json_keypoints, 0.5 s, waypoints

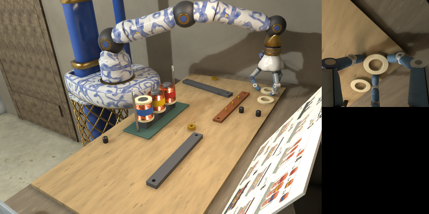R 611 330 19, 0 -1 -100, 94 34 0, 59, tips 0 -37 139, 33 19 139, -33 19 139. Base. Camera 1045 -655 498, -66 60 -46, 70 70 -9
{"arm": {"points": [611.3, 330.9, 139.1, 573.9, 316.8, 19.3, 648.3, 343.7, 19.0], "thumb": [0.0, -37.1, 139.1], "index": [32.9, 19.1, 138.9], "middle": [-32.7, 18.7, 139.1]}, "base": [0.0, 0.0, 0.000]}

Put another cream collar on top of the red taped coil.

{"arm": {"points": [611.7, 329.8, 137.3, 580.8, 318.4, 17.3, 642.6, 341.0, 17.3], "thumb": [0.0, -30.3, 136.3], "index": [28.1, 15.8, 135.4], "middle": [-26.3, 15.5, 134.9]}, "base": [0.0, 0.4, 0.000]}
